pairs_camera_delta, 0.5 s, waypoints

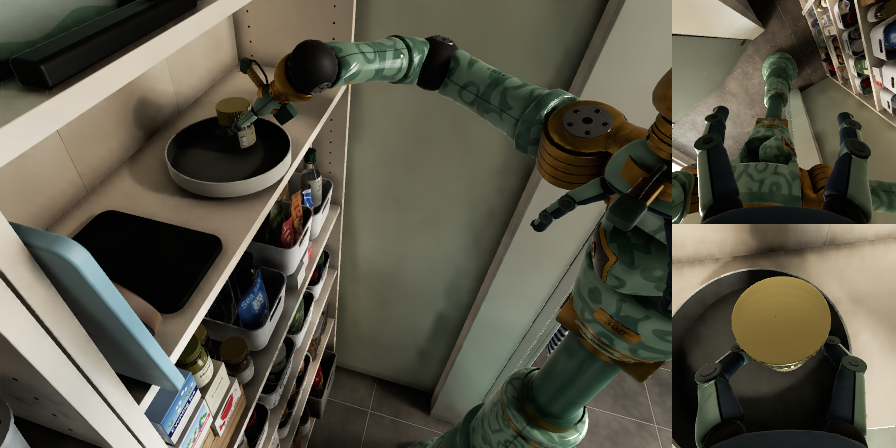R -155 -163 671, -72 29 63, 34 -65 68, 40, tips 0 -26 96, 0 24 97. L 198 26 310, -3 72 69, -62 -56 55, 83, tips 0 50 96, 0 -49 97. Camera 1859, 3 -72 -69

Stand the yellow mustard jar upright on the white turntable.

R: position x=-3 y=+6 z=+5 rotation rx=-0.1 ry=+0.0 rz=+0.0 grip=-15 thumb thumb_x=+0 thumb_y=+22 thumb_z=-8 index index_x=+0 index_y=-31 index_z=-16 | L: position x=+0 y=+0 z=+0 rotation rx=+0.0 ry=-0.1 rz=+0.1
